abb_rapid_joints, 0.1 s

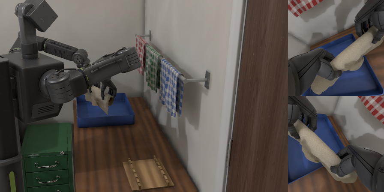R joints 104 8 -109 97 79 -63 95, 474 93 168, -26 13 -96, 96 5 -26, 11, tips 13 28 103, 18 52 105, 3 52 104, -10 50 103, -23 52 92. L joints 114 61 -123 115 85 -52 47, 483 223 170, -27 -10 -96, -95 19 25, 14, tips 13 -27 104, 18 -56 105, 3 -53 105, -11 -50 102, -23 -53 92. Torso joints 702. Base. Camera -501 -1324 781, 62 71 -33, 76 -65 2
T_ROB_R: MoveAbsJ [104.3,7.8,-109.5,97.4,78.7,-62.8,95.1], vmax, fine, tool0;
T_ROB_R: g_MoveTo 11.3;
T_ROB_R: Set_thumb [12.9,28.0,103.3];
T_ROB_R: Set_index [17.9,51.6,104.9];
T_ROB_R: Set_middle [3.5,52.2,103.8];
T_ROB_R: Set_ring [-10.3,49.8,102.7];
T_ROB_R: Set_little [-23.4,51.6,92.3];
T_ROB_L: MoveAbsJ [114.3,60.8,-123.4,114.7,85.2,-52.5,47.1], vmax, fine, tool0;
T_ROB_L: g_MoveTo 14.4;
T_ROB_L: Set_thumb [12.9,-27.4,104.0];
T_ROB_L: Set_index [18.0,-55.6,105.1];
T_ROB_L: Set_middle [2.9,-53.3,104.6];
T_ROB_L: Set_ring [-10.5,-49.6,102.3];
T_ROB_L: Set_little [-23.3,-52.7,92.3];
Set_torso [702.0];
Set_base [0.0,0.0,0.0];

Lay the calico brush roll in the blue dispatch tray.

T_ROB_R: MoveAbsJ [104.3,7.7,-109.4,97.3,78.8,-62.8,95.0], vmax, fine, tool0;
T_ROB_R: g_MoveTo 0.5;
T_ROB_R: Set_thumb [13.8,35.9,100.9];
T_ROB_R: Set_index [17.7,47.2,103.7];
T_ROB_R: Set_middle [3.5,52.0,103.7];
T_ROB_R: Set_ring [-10.3,48.9,102.4];
T_ROB_R: Set_little [-23.2,50.4,92.0];
T_ROB_L: MoveAbsJ [114.3,60.7,-123.4,114.6,85.2,-52.5,47.1], vmax, fine, tool0;
T_ROB_L: g_MoveTo 0.3;
T_ROB_L: Set_thumb [14.1,-38.0,100.9];
T_ROB_L: Set_index [17.7,-49.0,103.4];
T_ROB_L: Set_middle [3.0,-52.9,103.7];
T_ROB_L: Set_ring [-10.5,-49.5,102.3];
T_ROB_L: Set_little [-23.1,-52.2,92.0];
Set_base [0.1,-0.1,0.1];
